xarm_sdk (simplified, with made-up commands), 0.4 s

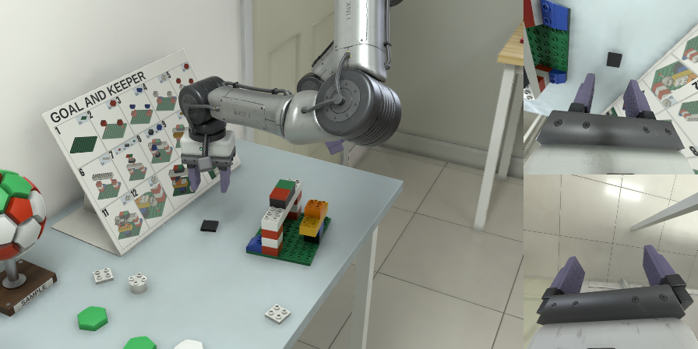R -100 -195 684, -37 36 -85, 37 90 22, 94. L 297 237 859, -1 0 -100, 94 -34 -1, 48. Base. Camera 393 1302 1492, -16 -85 -50, -98 19 -1
right.set_servo_cartesian([-99.8, -194.8, 684.0, 165.8, -28.1, 164.3])
right.set_gripper_position(850)
left.set_servo_cartesian([297.4, 236.7, 859.3, -179.6, -0.1, 70.0])
left.set_gripper_position(430)
base.move(0.0, 0.0, 0.0)

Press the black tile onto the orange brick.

right.set_servo_cartesian([-100.6, -194.7, 684.0, 165.8, -28.2, 164.3])
left.set_servo_cartesian([303.6, 233.3, 803.8, -179.9, -0.1, 71.4])
base.move(-0.1, -0.1, 0.0)
